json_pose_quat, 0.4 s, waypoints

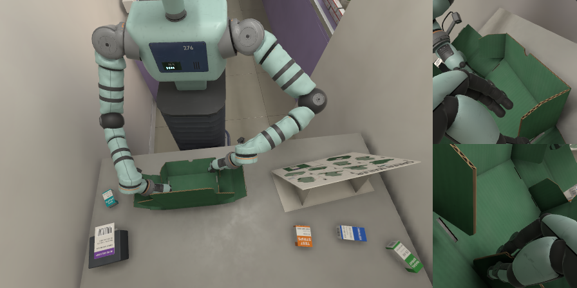R 476 -105 835, 19 -4 -98, -11 99 -6, 0, tips 13 34 105, 17 43 104, 2 43 103. L 374 130 901, -3 0 -100, -13 99 0, 36, tips 12 -15 104, 18 -64 105, 4 -64 105. Base. Camera 648 152 1713, -43 -4 -90, -1 100 -4
{"right": {"position": [0.476, -0.105, 0.835], "rotation": [0.095, -0.060, 0.993, -0.027], "gripper": 0.000, "thumb": [0.013, 0.034, 0.105], "index": [0.017, 0.043, 0.104], "middle": [0.002, 0.043, 0.103]}, "left": {"position": [0.374, 0.130, 0.901], "rotation": [0.015, 0.065, -0.998, -0.002], "gripper": 0.036, "thumb": [0.012, -0.015, 0.104], "index": [0.018, -0.064, 0.105], "middle": [0.004, -0.064, 0.105]}, "base": [0.000, 0.000, 0.000]}

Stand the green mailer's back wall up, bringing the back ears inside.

{"right": {"position": [0.475, -0.105, 0.825], "rotation": [0.089, -0.061, 0.994, -0.028], "thumb": [0.018, 0.070, 0.084], "index": [0.016, 0.024, 0.093], "middle": [0.005, 0.032, 0.098]}, "left": {"position": [0.374, 0.129, 0.897], "rotation": [0.021, 0.065, -0.998, 0.002], "thumb": [0.012, -0.016, 0.105], "index": [0.017, -0.064, 0.105]}}
